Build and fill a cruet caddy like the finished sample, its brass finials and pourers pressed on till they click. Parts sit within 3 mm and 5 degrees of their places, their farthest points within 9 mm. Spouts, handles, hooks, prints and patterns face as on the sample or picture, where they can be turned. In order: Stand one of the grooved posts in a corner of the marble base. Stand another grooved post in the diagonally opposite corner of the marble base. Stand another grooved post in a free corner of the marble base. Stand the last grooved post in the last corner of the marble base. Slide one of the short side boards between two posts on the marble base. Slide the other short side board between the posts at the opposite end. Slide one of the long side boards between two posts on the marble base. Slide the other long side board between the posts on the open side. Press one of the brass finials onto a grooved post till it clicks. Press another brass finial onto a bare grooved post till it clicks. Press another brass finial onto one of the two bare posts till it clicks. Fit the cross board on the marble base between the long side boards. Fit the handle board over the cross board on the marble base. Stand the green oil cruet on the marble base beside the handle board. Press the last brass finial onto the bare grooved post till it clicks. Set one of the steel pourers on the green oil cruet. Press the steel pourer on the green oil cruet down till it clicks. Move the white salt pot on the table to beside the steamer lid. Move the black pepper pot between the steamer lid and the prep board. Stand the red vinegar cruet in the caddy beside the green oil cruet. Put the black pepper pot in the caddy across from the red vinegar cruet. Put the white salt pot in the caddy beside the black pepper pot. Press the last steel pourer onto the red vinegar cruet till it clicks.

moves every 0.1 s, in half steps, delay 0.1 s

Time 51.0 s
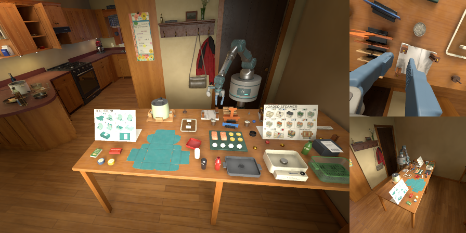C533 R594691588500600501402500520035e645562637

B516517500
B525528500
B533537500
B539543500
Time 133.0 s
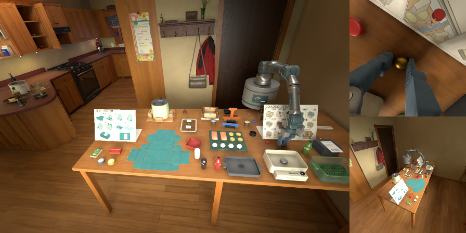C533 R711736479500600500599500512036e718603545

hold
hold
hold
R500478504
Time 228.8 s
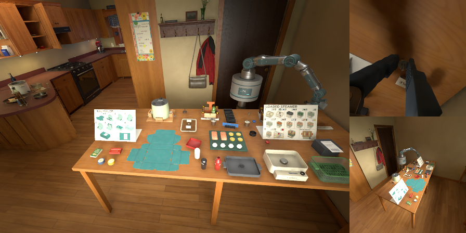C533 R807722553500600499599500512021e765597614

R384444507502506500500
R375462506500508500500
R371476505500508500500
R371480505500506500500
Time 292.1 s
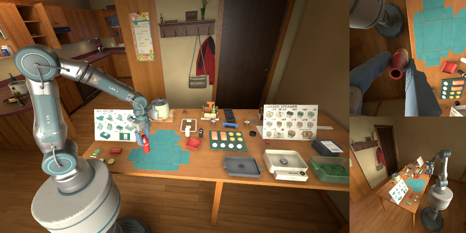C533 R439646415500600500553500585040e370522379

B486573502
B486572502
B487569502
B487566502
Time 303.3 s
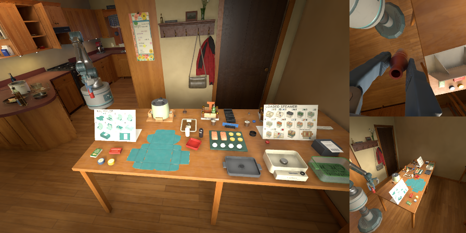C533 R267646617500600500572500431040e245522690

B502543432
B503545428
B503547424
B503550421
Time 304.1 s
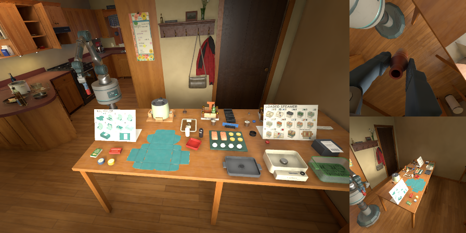C533 R245646642500600500538500408040e253522716

B505555412
B505555412
B505555412
B504554413
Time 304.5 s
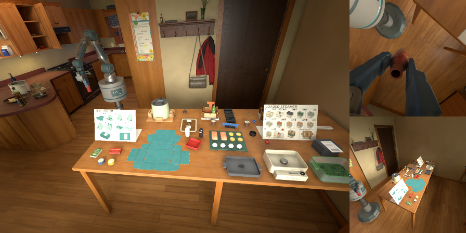C533 R236646664500600500511500401040e266522734

B504554415
B504552417
B504550420
B503548423
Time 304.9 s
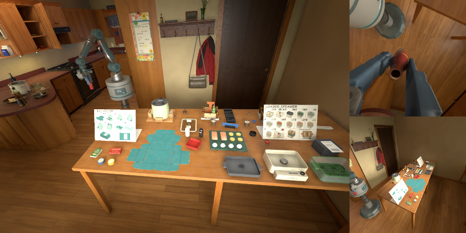C533 R233646684500600500486500401040e280522744

B503547427
B503544430
B503541435
B502537440
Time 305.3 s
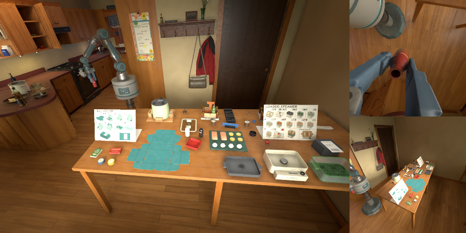C533 R235646701500600500465500406040e293522750

B501534445
B501531451
B501528457
B501523463
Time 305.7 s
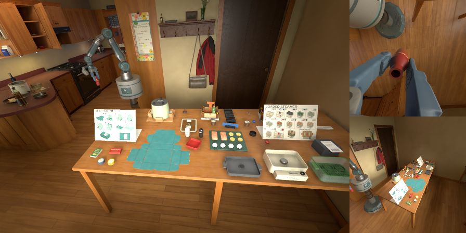C533 R238646712500600500452500412040e301522752

B501519469
B501515476
B500511483
B500506490
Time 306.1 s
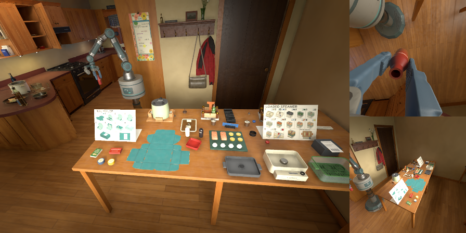C533 R241646718500600500444500417040e307522753

B500503496
B501504500
B502508501
B503514500
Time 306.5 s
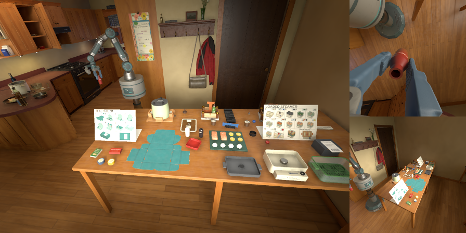C533 R243646720500600500443500418040e310522752

B504520500
B505526500
B506532500
B507537500
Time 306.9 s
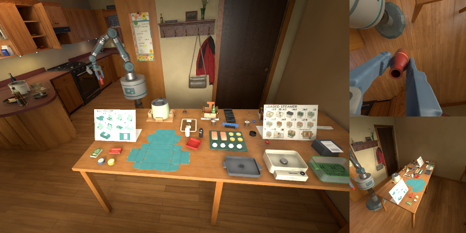C533 R252646716500600500443500418040e320522748

B508541501
B509546501
B510550500
B511555500
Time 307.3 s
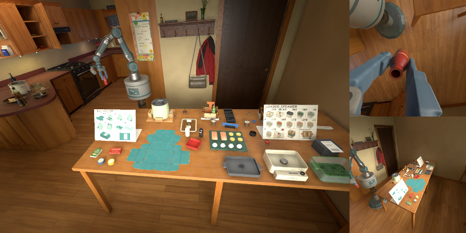C533 R266646710500600500443500418040e333522743

B512559500
B512562501
B513565501
B513568501
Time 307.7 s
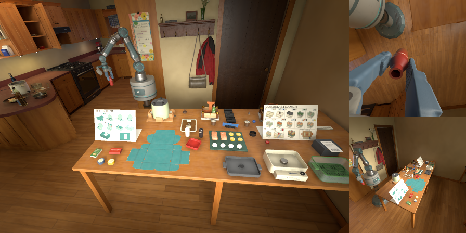C533 R289646700500600500443500418040e355522734

B514570500
B514572500
B515574500
B515575501
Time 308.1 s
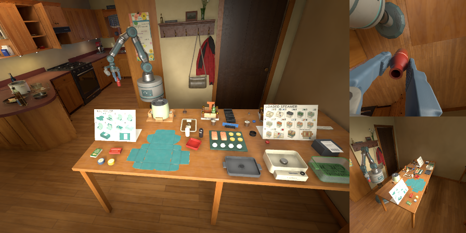C533 R316646689500600500443500418040e383522722

B515575501
B515575500
B515576500
B515575501
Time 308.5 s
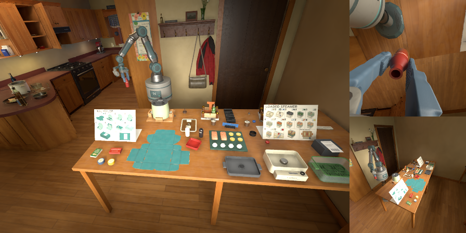C533 R350646675500600500443500418040e420522707

B515574501
B514572500
B514570500
B513568501
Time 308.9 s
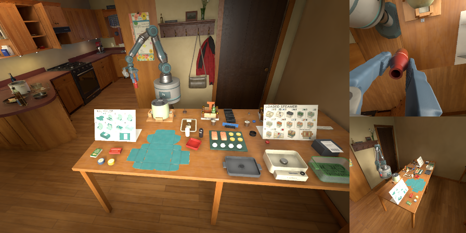C533 R376646664500600500444500417040e442522697

B513565501
B512562500
B512558500
B511555500
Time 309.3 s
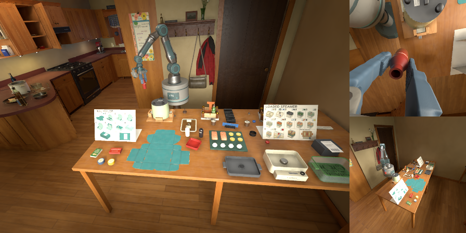C533 R402646653500600500444500417040e468522687

B510551501
B509546500
B508541500
B507536500
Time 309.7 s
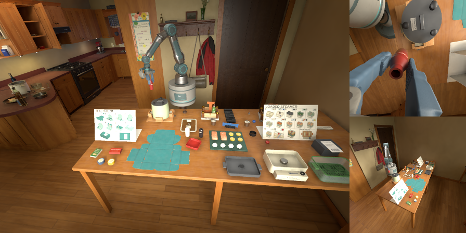C533 R422646644500600500444500417040e488522678

B506531501
B505526500
B504520500
B503514500
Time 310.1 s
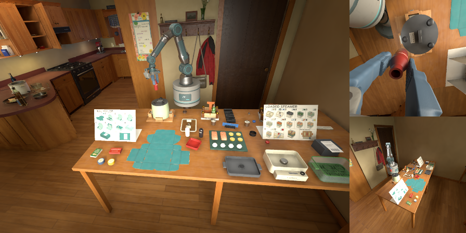C533 R435646639500600500444500417040e501522673

B502509500
hold
hold
hold
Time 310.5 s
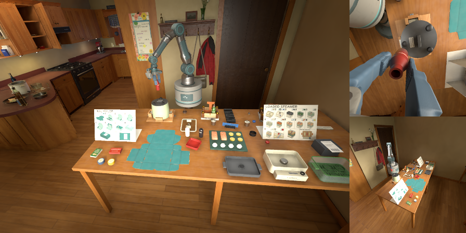C533 R439646638500600500444500417040e505522671

hold
hold
hold
B495500500
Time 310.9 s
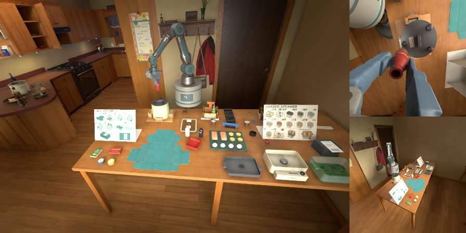C533 R439646638500600500444500417040e505522671

B482501500
B468502500
B463503500
B470502500
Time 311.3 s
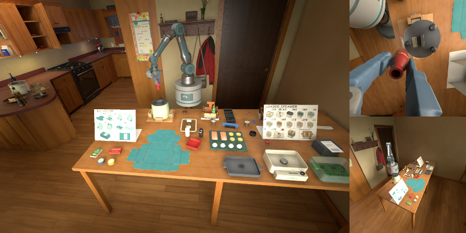C533 R441646646500600500444500417040e508521682

B485501500
hold
hold
hold
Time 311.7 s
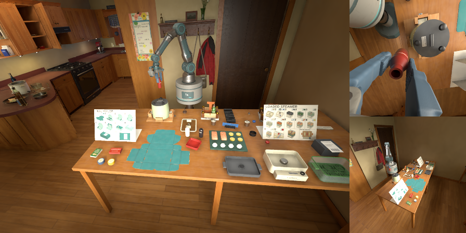C533 R443646652500600499444499417040e509522686

hold
hold
hold
hold
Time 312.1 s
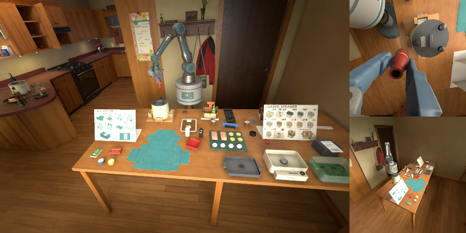C533 R443646652500600500444500417040e509522686

R522500493500492500500
R544502487500484500500
R570504476500474500500
R590508467500466500500
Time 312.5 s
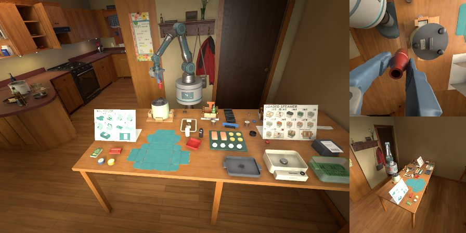C533 R446647650500600500448500414040e511521686

R607510458500460500500
R618512455497456499500
R621514453497454499500
R622514454499454498500
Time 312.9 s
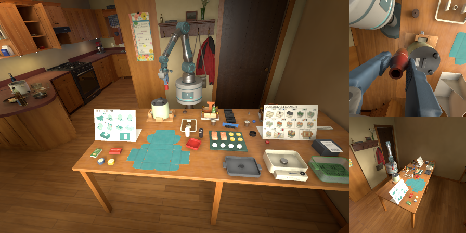C533 R467649642499600500474500403040e520519687

R623512453499454496500
R624512451498454496500
R623514452498452496500
R624514452498452498500
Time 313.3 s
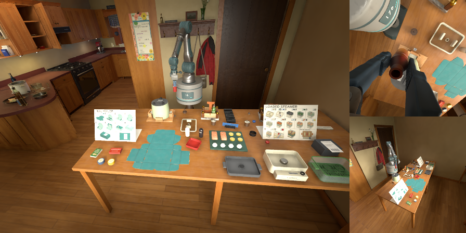C533 R495653631499600500511500401040e527519688

R623514453498454498500
R623512452499454496500
R622512452499454496500
R621514452500454496500
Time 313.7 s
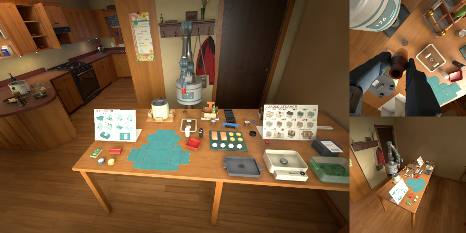C533 R521656620499600500544500410040e530520681

R623514453499454497500
R623514451499452497500
R622514453500450497500
R619518455500448497500
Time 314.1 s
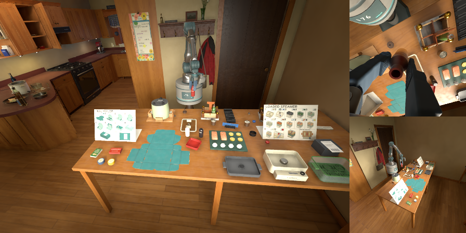C533 R543659612499600500568501427040e535521672

R607522458499442496500
R596528462499442496500
R587544466501462497500
R580566469499486498500
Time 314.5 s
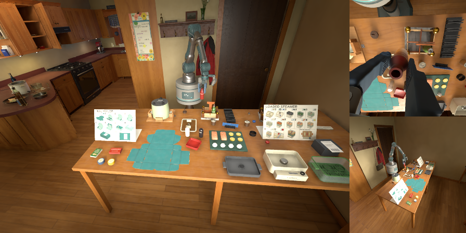C533 R565664603500600500591500459040e545526660

R553588477
R526602488
R506596498
R501582502
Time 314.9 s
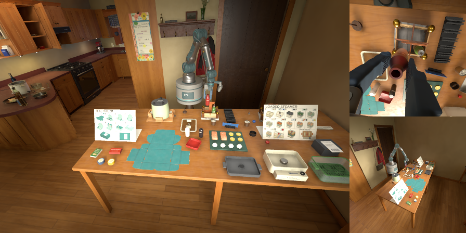C533 R578685598500600500594500465040e557539641

R499558503
R499536503
hold
R496502501
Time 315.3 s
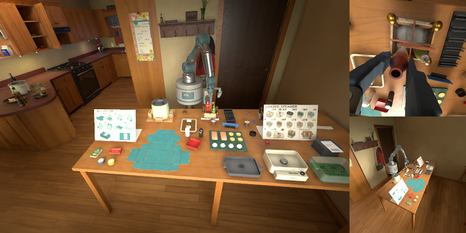C533 R578696598501600499594499465040e560545635

hold
R499498503
R499496503
R496498508
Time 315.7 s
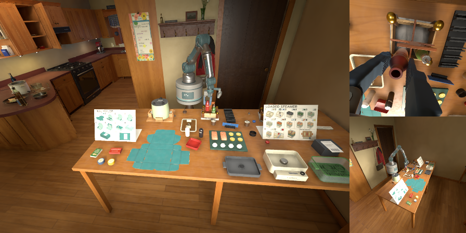C533 R578696598501600499594499465040e560545635

R493498511503500501500
R495498508
hold
hold
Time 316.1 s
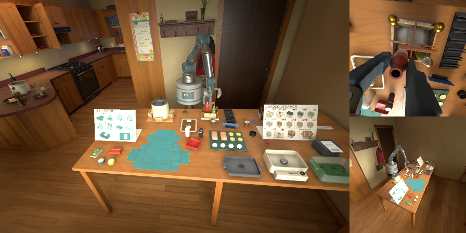C533 R577696599500600500594500465040e560545635

hold
R497496503
R495496504
hold
hold
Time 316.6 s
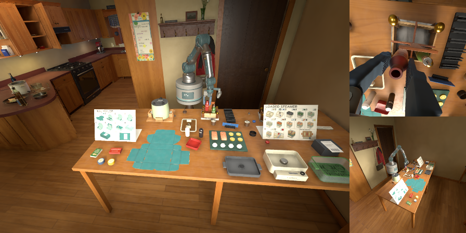C533 R577696599500600500594500465040e560545635

hold
R499510503
R500524504499500498500
R500540504
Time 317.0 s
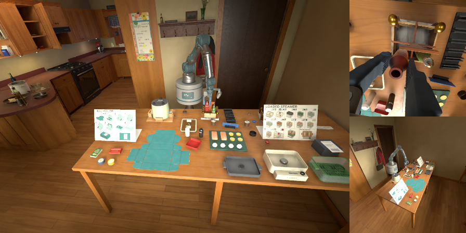C533 R577699599501600501594500465040e561547633

R500546504
R500550506
R500546506
R498534505
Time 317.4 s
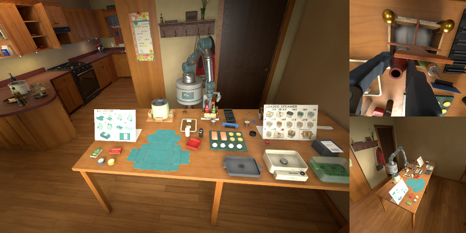C533 R577709600501600500594499465040e563552628

R497522503
R499512503
R499508503
hold
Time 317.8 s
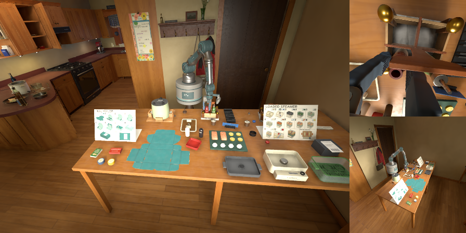C533 R577714600501600500594499465040e565558624

hold
hold
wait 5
R501498502498498501500
R502498499
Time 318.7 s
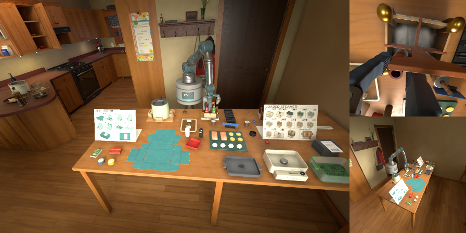C533 R577714600501600500594499465040e565558624

hold
R498500501
hold
hold
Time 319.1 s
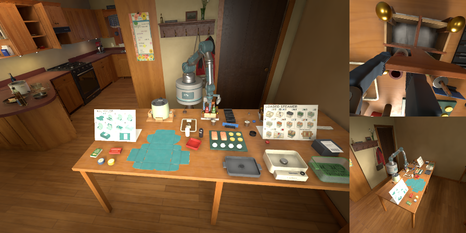C533 R577714600501600500594499466040e565558624

R499498503
R499498503500500500510
R499498503499500498507
hold
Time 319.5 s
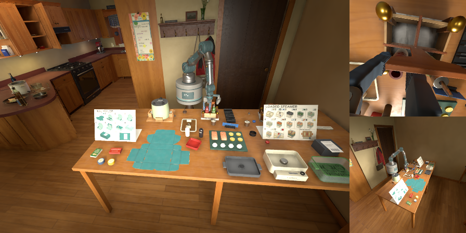C533 R577714600501600500594499466040e565558624

hold
hold
hold
hold
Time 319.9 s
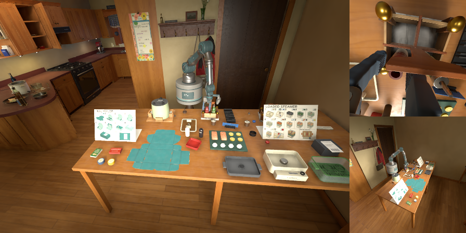C533 R577715600501600499594499466050e565558624

hold
hold
hold
R501480502
R503460501
